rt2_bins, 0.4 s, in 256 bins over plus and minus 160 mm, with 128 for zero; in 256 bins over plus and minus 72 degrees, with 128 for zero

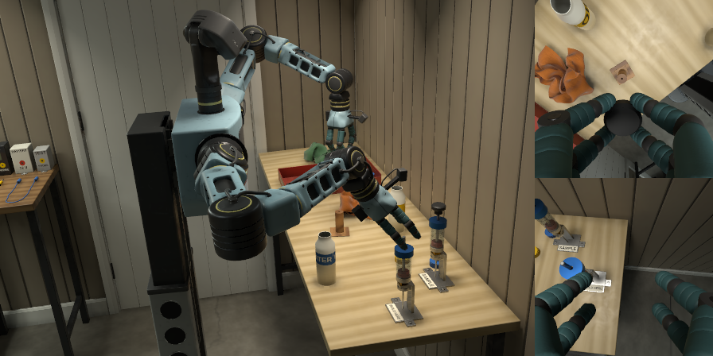R 455 -284 306, 57 10 -82, 17 -99 0, 60, tips 18 -38 130, 19 38 131, -19 38 131, -19 -38 131. L 431 287 304, 0 1 -100, -65 -76 -1, 13, tips 19 13 131, 19 -16 131, -19 -16 131, -19 14 130. Base. Camera 131 -1358 902, 3 93 -38, 99 -7 -8

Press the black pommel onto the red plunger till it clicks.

0 128 128 128 128 128 128 117 128 128 128 128 128 128 128 128 128 128 128 128 128 128 128 128 128 128 255 128 128 128 128 128 128 128 128 127 128 128 127 128 128 123
